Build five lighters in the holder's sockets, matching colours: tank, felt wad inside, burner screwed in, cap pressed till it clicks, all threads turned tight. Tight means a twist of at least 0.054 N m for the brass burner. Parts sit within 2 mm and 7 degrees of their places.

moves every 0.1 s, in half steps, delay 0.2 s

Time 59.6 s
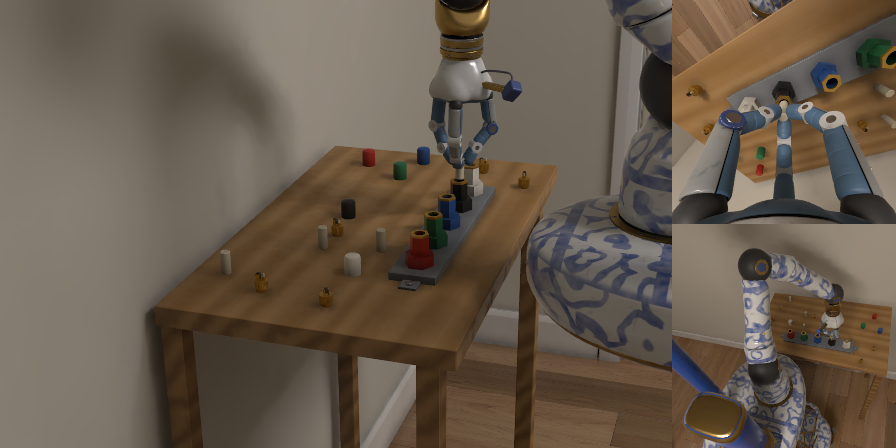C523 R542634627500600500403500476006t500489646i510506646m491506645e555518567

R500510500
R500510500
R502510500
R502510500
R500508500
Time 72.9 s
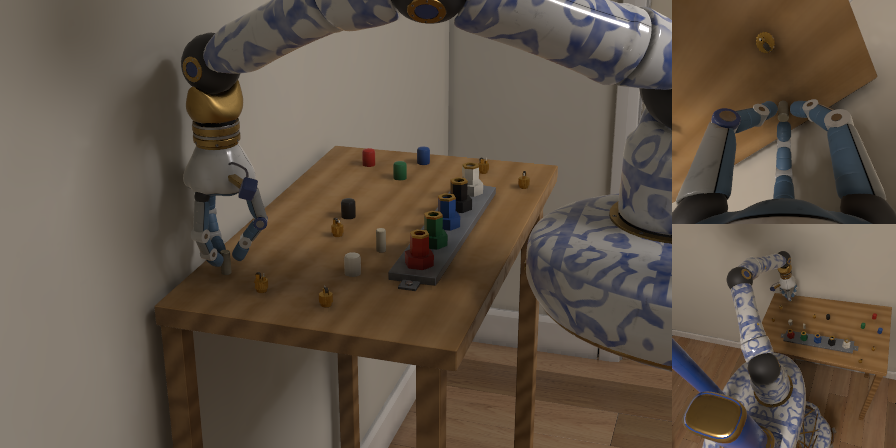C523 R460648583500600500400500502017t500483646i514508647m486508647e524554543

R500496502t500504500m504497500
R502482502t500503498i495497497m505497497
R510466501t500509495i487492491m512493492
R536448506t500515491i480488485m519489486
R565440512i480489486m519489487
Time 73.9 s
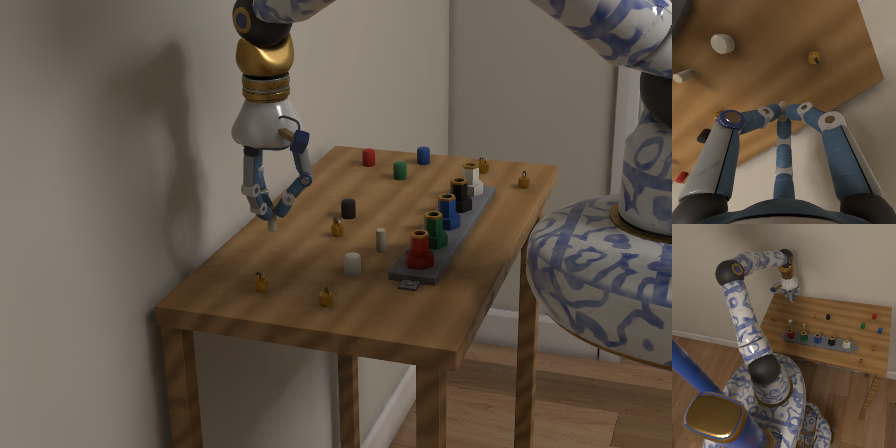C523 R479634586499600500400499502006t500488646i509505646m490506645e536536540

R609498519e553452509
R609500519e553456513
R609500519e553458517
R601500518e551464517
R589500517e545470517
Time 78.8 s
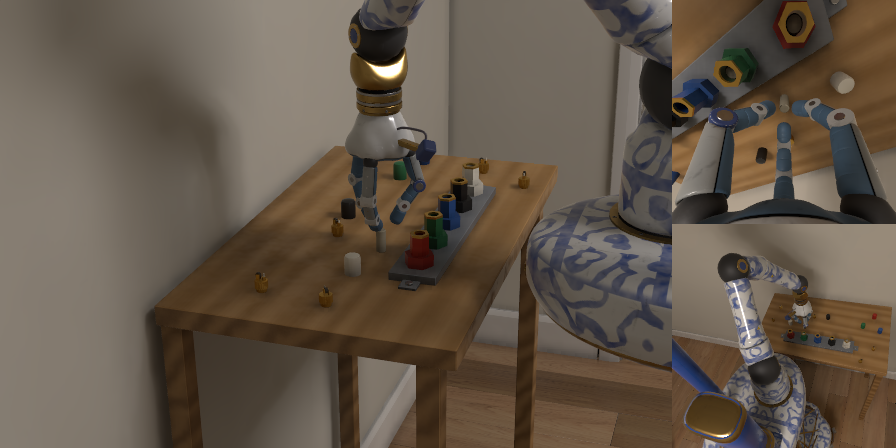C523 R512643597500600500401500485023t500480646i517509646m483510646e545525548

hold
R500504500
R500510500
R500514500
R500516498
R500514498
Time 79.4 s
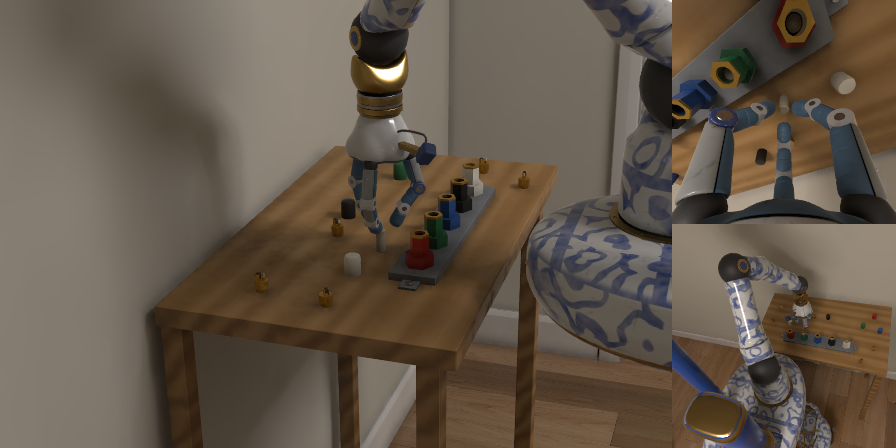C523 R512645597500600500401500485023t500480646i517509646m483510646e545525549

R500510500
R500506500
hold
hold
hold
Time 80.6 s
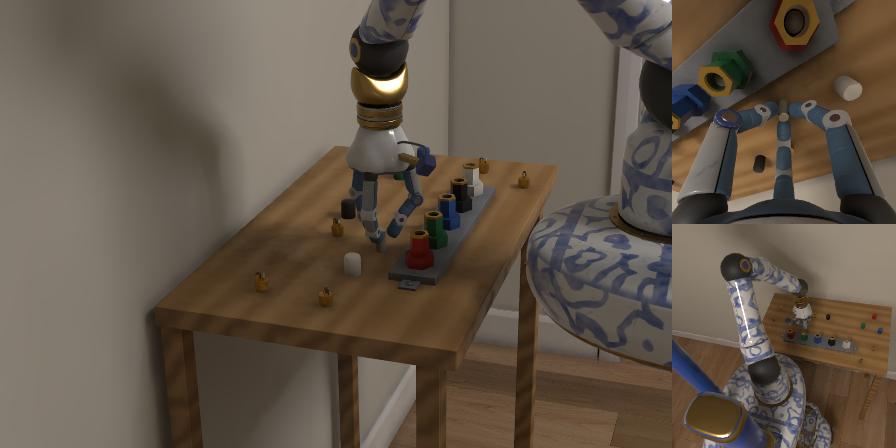C523 R512648597500600500401500485015t500485646i513507647m486508646e543527550

R504466504t500505497i493496495m507496496
R517444509t500511493i485491489m515491490
R533430520t500515490i480488485m520488485
R558444535i481489487m519489487e549464511
R575470544e537472520
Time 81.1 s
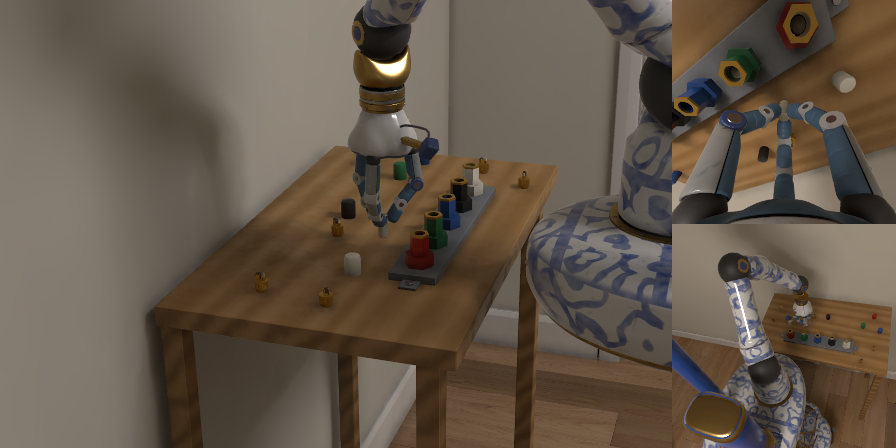C523 R514641598500600500401500485008t500488646i510506646m489506646e548523549

R577488545i481489487
R569496540
R550500529
R529502518
R512500507
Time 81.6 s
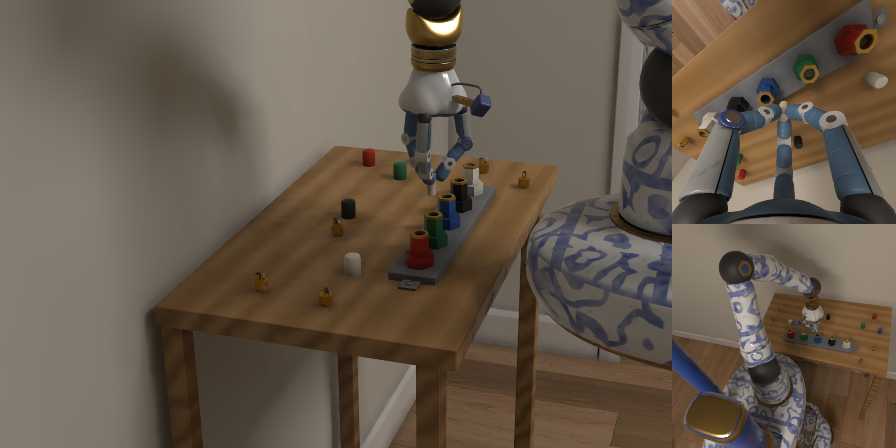C523 R532632608499600500401499485007t500489645i509505645m490506645e559515555

R504500502
R500500500
hold
hold
hold
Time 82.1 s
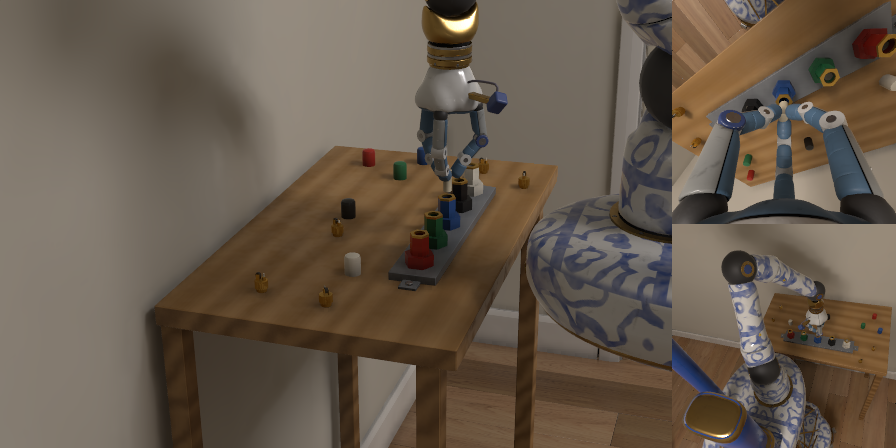C523 R536633611500600500401500485007t500489645i509505645m490506645e560514557

hold
R500502500
R500506500
R500510500
R500510500
R500510502
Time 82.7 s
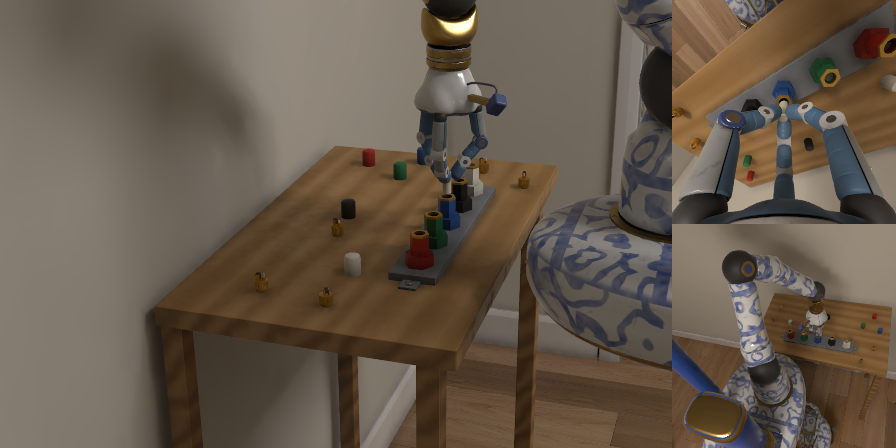C523 R536634611500600500401500485007t500489645i509505645m490506645e559514557

R500510500
R500512500i481490488m518488487
R502512500
R502510500
R500510500
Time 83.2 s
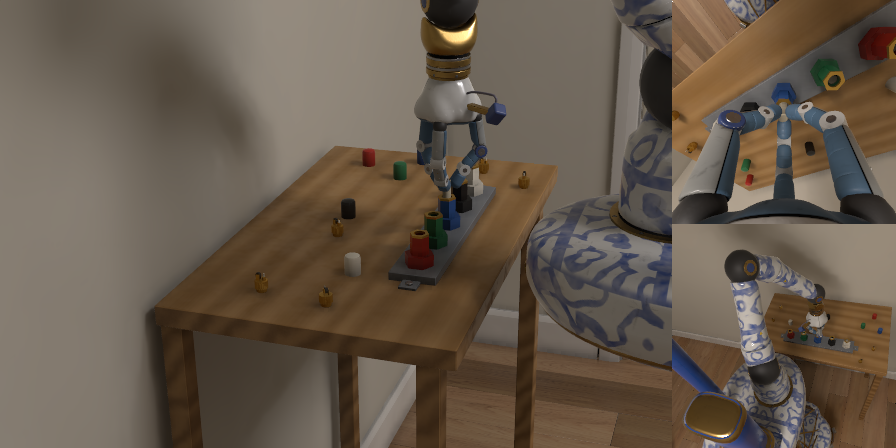C523 R536637611500600500401500485007t500489645i509505645m490506645e557516558

R500510500
hold
hold
Rt500514493i483490489m517489488
Rt500507497i491495495m509494495
Rt500499500i499500500m500500501
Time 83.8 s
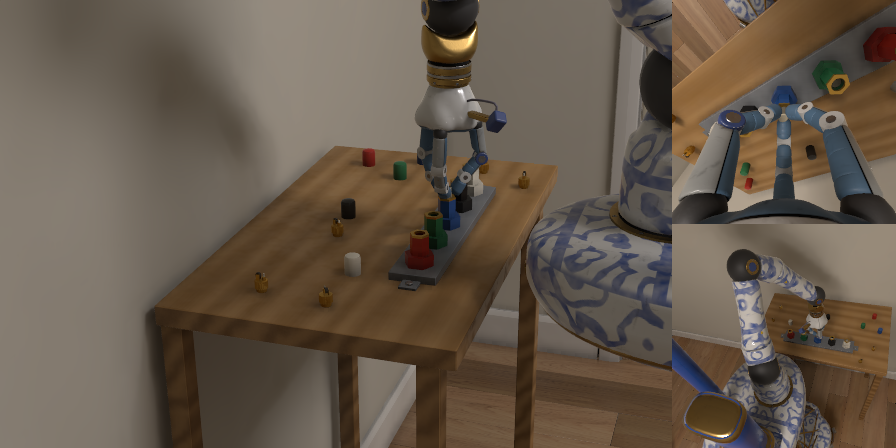C523 R536639611500600500401500485007t500489645i509505645m490506645e556517559

Ri501501500m499501500
Rt500499500i501501500m499501500
Rt500499499i502501499m499501499
Rt500497499i502501499m498501499
Rt500493500i507504500m495503500
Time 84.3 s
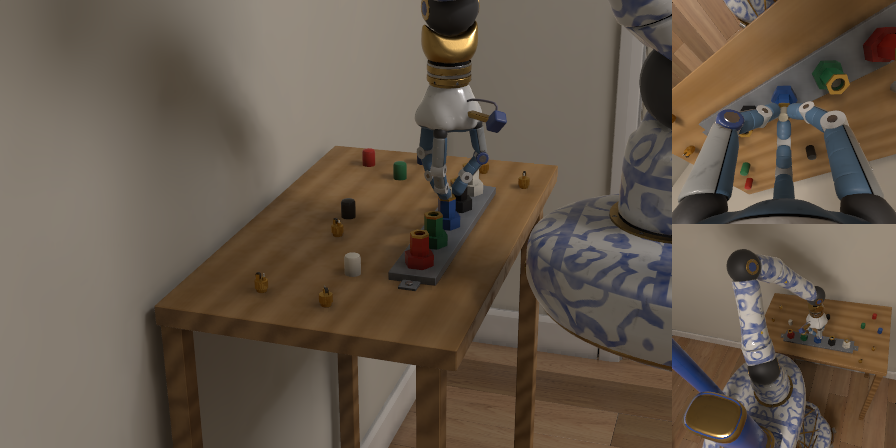C523 R536639611500600500401500485011t500486646i511507646m488507646e556516559

R498498500500496500500i506503501
R494490500500476500500t500496501
R484482501500456500500m498501501e510494497
R456484501500446500500
R428488502502444498500
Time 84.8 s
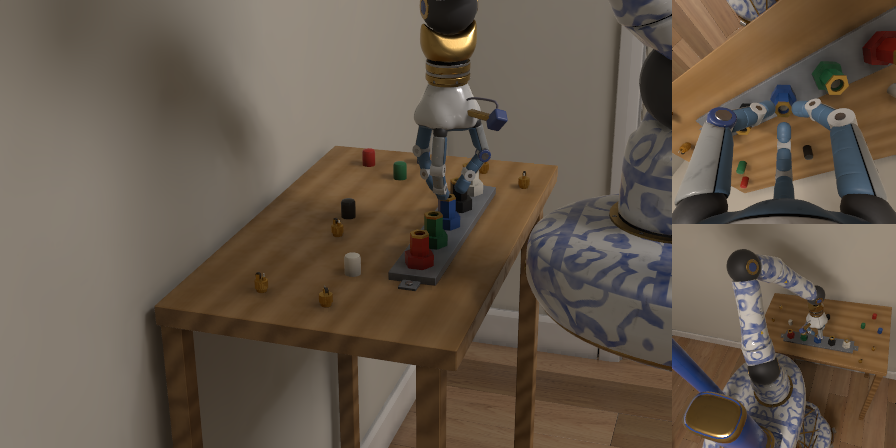C523 R535638611500600500403500477024t500480646i517510646m483510646e557516560

R410494503500444500500
R404498502500446500500
R402506502500446500500
R404516502500444502500e451538513
R422530503500446502500e455538517
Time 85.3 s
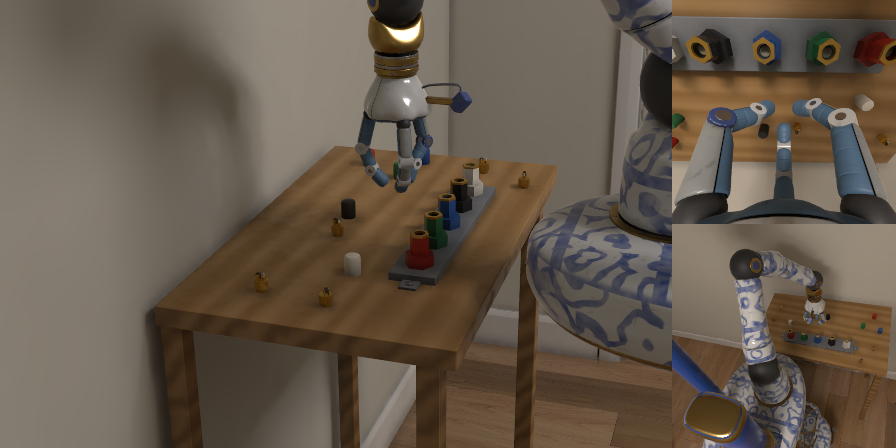C523 R516635612501600500427501432025t500479646i517510646m482510647e550520560

R444542501500450502500e463536520
R470538500500468502500
R490526499
R498512500
hold
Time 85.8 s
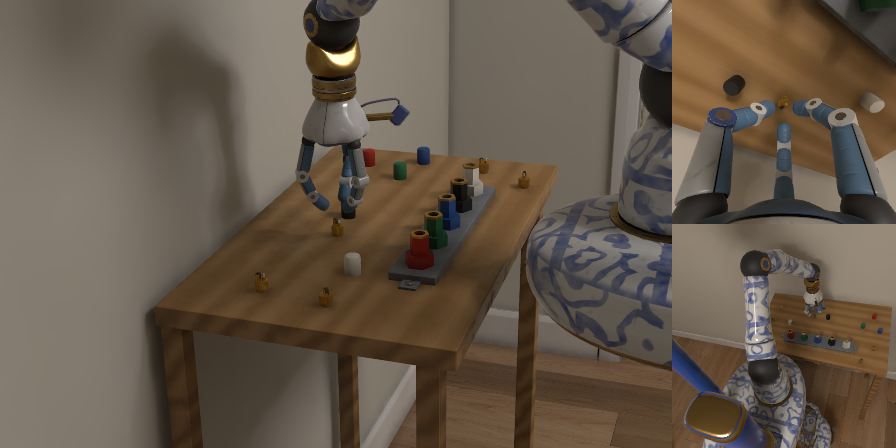C523 R498643612501600500465501406025t500479646i517510646m482510647e539530565

hold
hold
hold
R500508500
R500516500498500502500
R500522500
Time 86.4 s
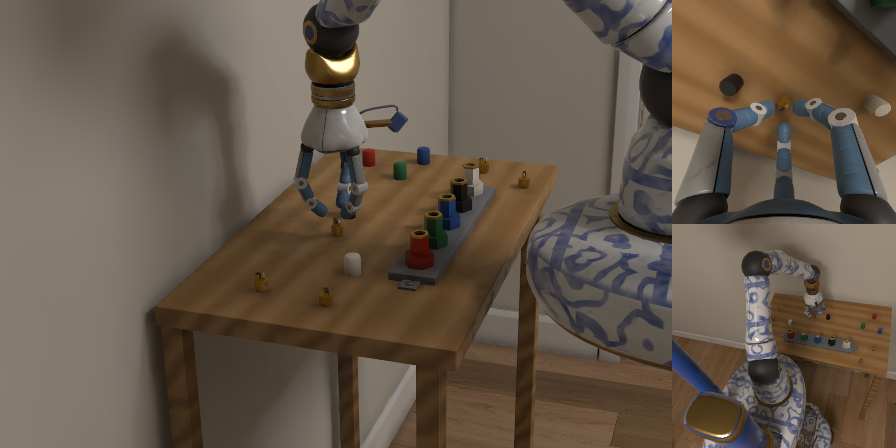C523 R497645612500600500465501406025t500479646i517510646m482510647e539531565

R502522500
R502520500
R500516500
hold
R500504500
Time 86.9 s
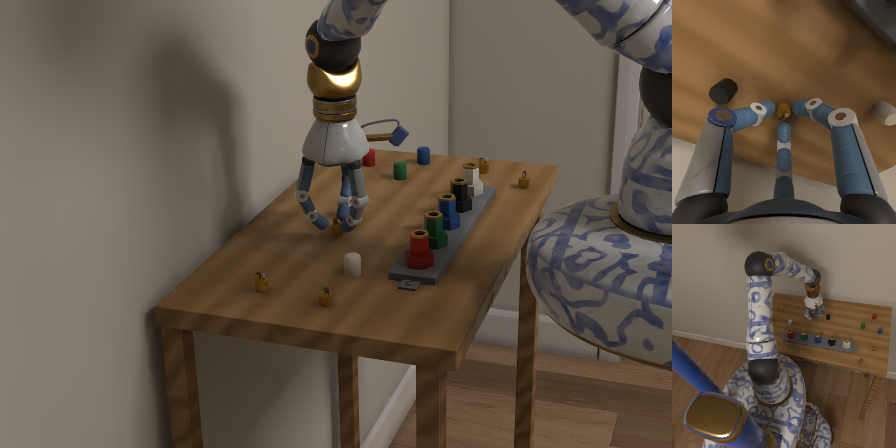C523 R497650612500600499465499406025t500479646i517510646m482510647e537533567

hold
hold
hold
Rt500505501i496498501m505497500
Rt500510501i492495501
Rt500507500i496498500m505497500
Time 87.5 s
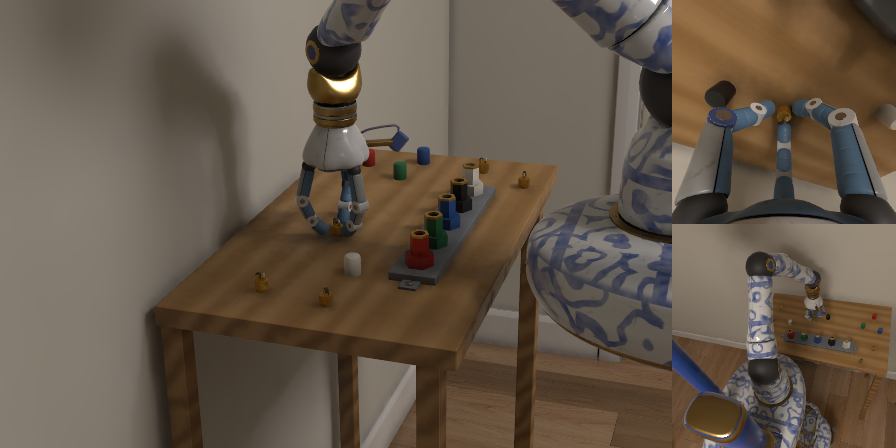C523 R497652612500600500465499406025t500479646i517510646m482510647e536533568

Rt500506499i494497499m505497499
Rt500504498i495497497m504497498
R500496500500496500500t500510495i486492492m512493493
R500484500500476500500t500513493i483490489m516491490
R504470498502456500500i484491491
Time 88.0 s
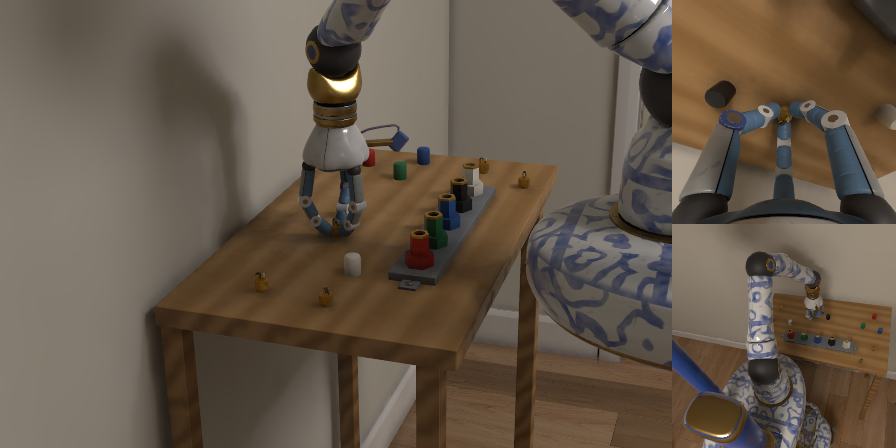C523 R497652612500600500466499406013t500487647i513507647m487508647e536533568

R518448493502448500500i483491490m516491490e536462494
R535434482500446500500t500515492i480489488m519490488e553448487
R556444471500444500500t500517491i478488486m521488486
R576464463500444498500t500519490i476487484m524487484
R584482457500446498500
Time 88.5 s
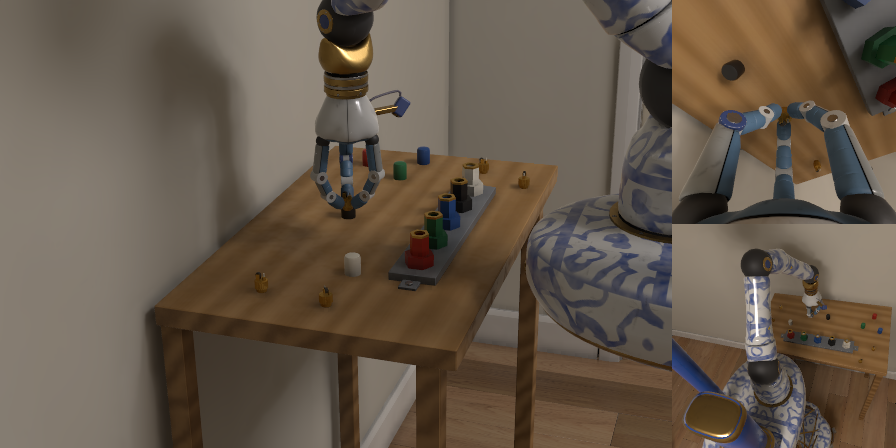C523 R503640609499600500508500400010t500488646i512506646m487507646e545525567

R585494455500446498500t500518490
R578498461500446498500t500517490m523487484
R564500468500450498500e559474514
R545500477500468498500t500516491i477488485m522487485
R525500486
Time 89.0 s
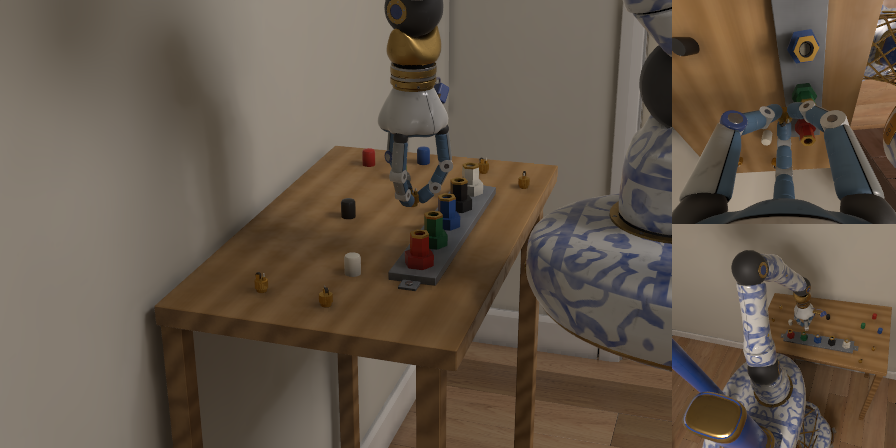C523 R525636598499600500557501418010t500489646i511506646m488507646e565512565

R511500491t500511495i483492491m516491491
Rt500511494i484492491
hold
Rt500511494
hold
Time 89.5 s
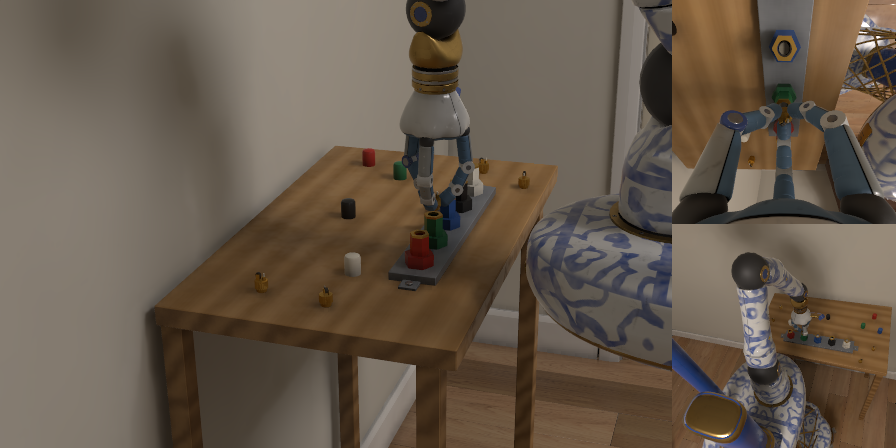C523 R530636595500600500565500424011t500488646i512507647m487507646e571510566

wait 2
R500502502
R500506502
R498508502
R498510500
R500510500
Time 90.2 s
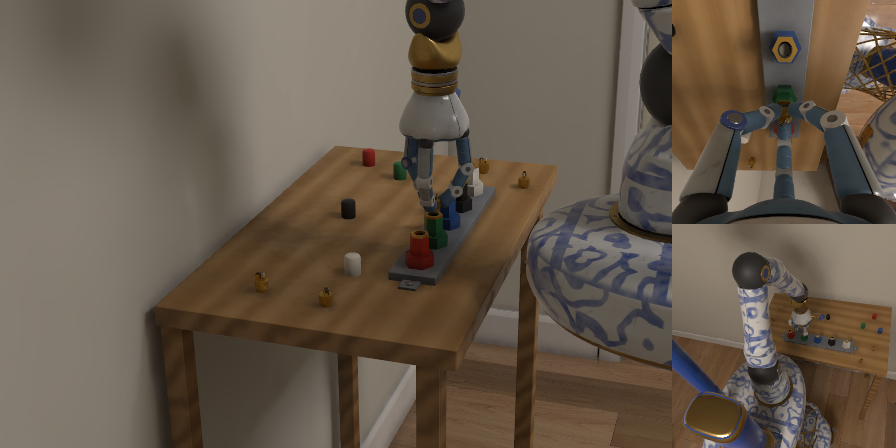C523 R530637595500600500564500424011t500488646i512507647m487507646e570510567

R502506500
hold
R500502500t500512493i482492489m518491489
Rt500514493i480491488m520490488
R500502500500502500500t500516492i478490486m522488486
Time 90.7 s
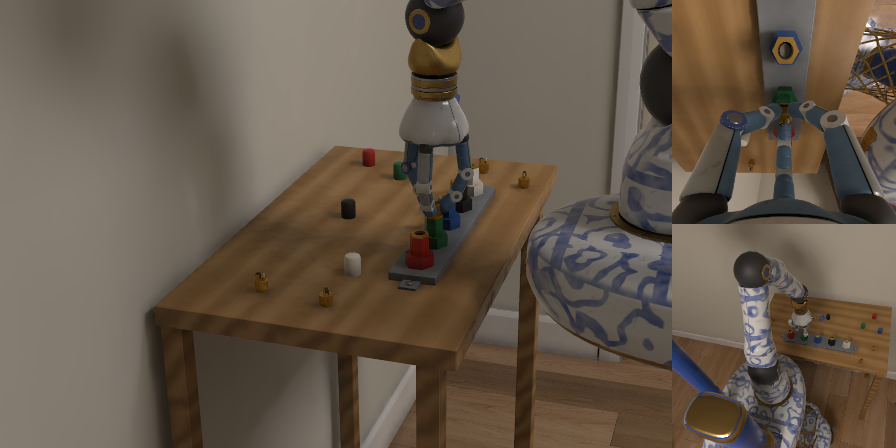C523 R530639596500600500565500424011t500488646i512506647m487507646e569510567

R500502500500516500500t500517491i476489485m523488485
R500502500500532500500t500516491
R500502500498552500500i477489485m522488485
R500502500498572500500i478490486
R500502500500590500500
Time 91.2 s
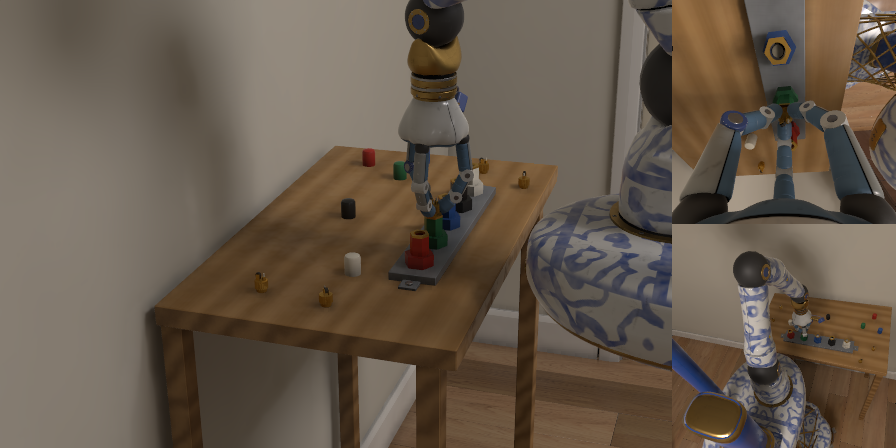C523 R530639596500600500551500414010t500489646i512506646m488508646e568511567

R500502500500602500500
R500502500500610500500
R500502500500612500500
R498502500500610500500
R498502500500610500500
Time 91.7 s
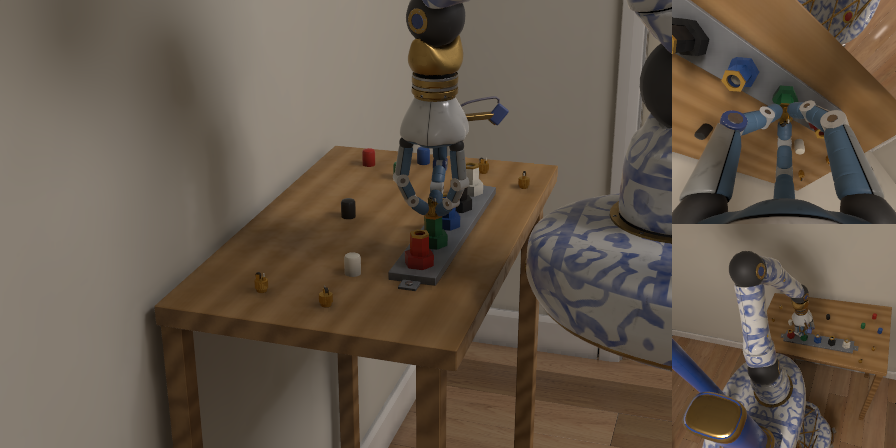C523 R530639596500600500463500407010t500489646i512506646m488508646e567511564

R498502500500610500500e482508475
R498502500498612500500t500515492i476491486m522487485
R498502502498612502500
R498502502500610500500e480512469
R498502502500610500500
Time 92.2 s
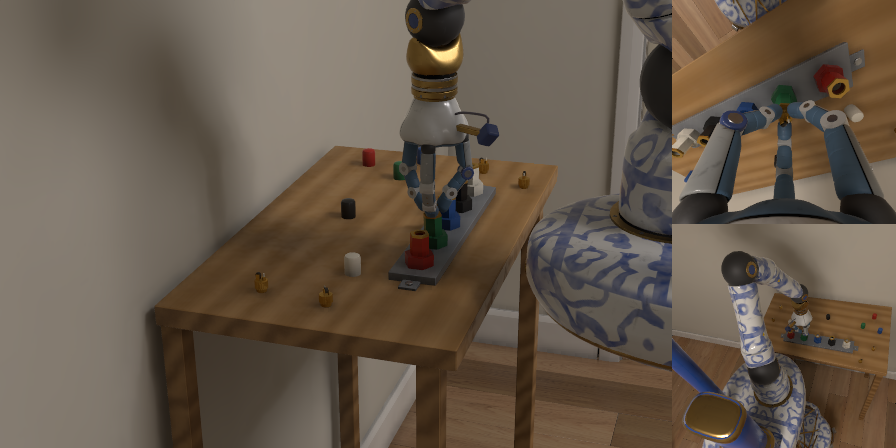C523 R530639595500600499401500486010t500489646i512506646m488508646e563512558

R498502502500610500500
R500502502500612500500e476516463
R500502502500612500500
R498502502500610500500
R500502502500610500500t500514492i476492486m521487486e471526458
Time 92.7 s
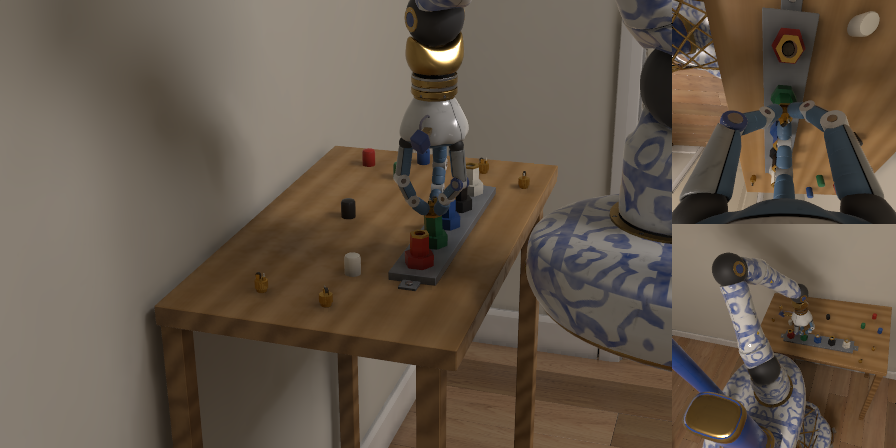C523 R530639595500600499438501579010t500489646i512506647m488508646e558516549

R500502502500610500500
R500504502502610500500
R500504502502610500500e469536456
R500502502500610500500t500515491i476491485m523488484
R500502502500610502500
